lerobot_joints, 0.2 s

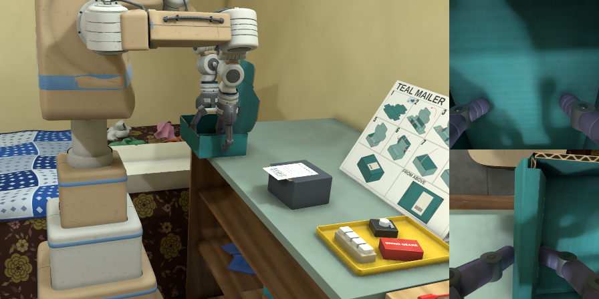R joints 93 5 -110 86 -63 4 83, 385 -57 851, 1 13 -99, 2 99 13, 16, tips 0 -14 142, 0 19 145. L joints 99 6 -123 90 -46 9 -6, 386 63 839, -1 -21 -98, 100 -3 -1, 65, tips 0 41 146, 0 -41 146. Torso joints 504. Base. Camera -111 -1331 1336, 35 87 -34, 94 -35 5
{"right_j1.pos": 93.3, "right_j2.pos": 4.8, "right_j3.pos": -109.5, "right_j4.pos": 86.5, "right_j5.pos": -63.1, "right_j6.pos": 3.8, "right_j7.pos": 83.3, "right_grip.pos": 13, "right_thumb_x.pos": 0.0, "right_thumb_y.pos": -14.3, "right_thumb_z.pos": 142.5, "right_index_x.pos": 0.0, "right_index_y.pos": 18.6, "right_index_z.pos": 145.2, "left_j1.pos": 98.6, "left_j2.pos": 6.0, "left_j3.pos": -123.1, "left_j4.pos": 89.8, "left_j5.pos": -45.6, "left_j6.pos": 9.2, "left_j7.pos": -5.9, "left_grip.pos": 52, "left_thumb_x.pos": 0.0, "left_thumb_y.pos": 41.3, "left_thumb_z.pos": 145.8, "left_index_x.pos": 0.0, "left_index_y.pos": -40.5, "left_index_z.pos": 146.4, "t1.pos": 504.1, "forward.pos": 0.0, "left.pos": 0.0, "turn_left.pos": 0.0}

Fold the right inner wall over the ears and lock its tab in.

{"right_j1.pos": 92.1, "right_j2.pos": 8.8, "right_j3.pos": -108.8, "right_j4.pos": 89.1, "right_j5.pos": -60.1, "right_j6.pos": 2.7, "right_j7.pos": 81.7, "right_grip.pos": 1, "right_thumb_x.pos": 0.0, "right_thumb_y.pos": 2.6, "right_thumb_z.pos": 135.5, "right_index_x.pos": 0.0, "right_index_y.pos": -12.4, "right_index_z.pos": 130.2, "left_j1.pos": 97.9, "left_j2.pos": 5.8, "left_j3.pos": -123.5, "left_j4.pos": 89.8, "left_j5.pos": -45.2, "left_j6.pos": 8.1, "left_j7.pos": -5.8, "left_grip.pos": 52, "left_thumb_x.pos": 0.0, "left_thumb_y.pos": 40.6, "left_thumb_z.pos": 146.2, "left_index_x.pos": 0.0, "left_index_y.pos": -41.3, "left_index_z.pos": 147.9, "t1.pos": 503.5, "forward.pos": 0.0, "left.pos": 0.0, "turn_left.pos": 0.0}
